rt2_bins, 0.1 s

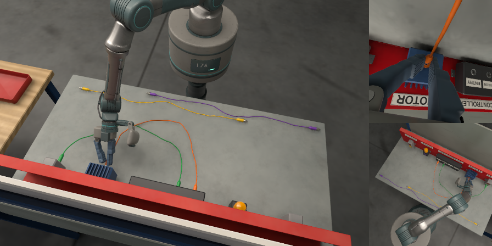R 606 -470 926, 77 -14 -62, 25 96 9, 13. Base. Camera 1013 -210 1917, -50 7 -86, 10 100 2

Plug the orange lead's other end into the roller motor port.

0 129 128 128 128 128 128 254 128 128 128
